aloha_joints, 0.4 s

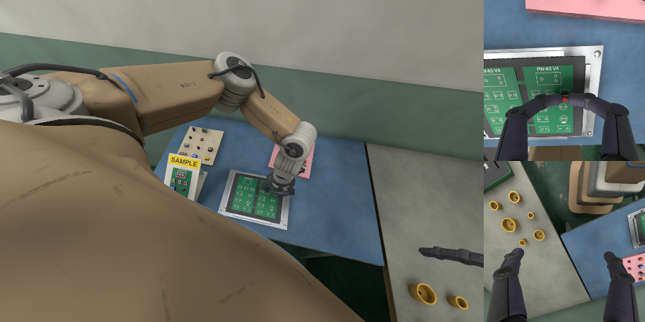R joints 129 42 -124 128 -68 18 81, 315 -291 277, 0 0 -100, 0 100 0, 126, tips 0 -74 146, 0 74 147. L joints 75 4 -114 83 -63 -13 -73, 329 99 24, 0 0 -100, 46 -89 0, 6, tips 0 13 129, 0 -10 130. Torso joints 598. Base. Head 40 59. Camera 69 42 652, 39 33 -86, 64 -77 0
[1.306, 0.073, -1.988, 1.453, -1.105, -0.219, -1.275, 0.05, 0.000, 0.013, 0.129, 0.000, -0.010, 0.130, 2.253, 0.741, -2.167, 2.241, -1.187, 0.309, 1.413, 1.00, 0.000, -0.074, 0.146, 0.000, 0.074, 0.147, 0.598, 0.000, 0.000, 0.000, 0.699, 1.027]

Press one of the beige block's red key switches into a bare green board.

[1.296, 0.064, -1.995, 1.439, -1.097, -0.221, -1.288, 0.00, 0.000, -0.003, 0.119, 0.000, 0.014, 0.111, 2.252, 0.741, -2.167, 2.241, -1.187, 0.310, 1.413, 1.00, 0.000, -0.074, 0.146, 0.000, 0.074, 0.147, 0.598, 0.000, 0.000, 0.000, 0.697, 1.025]
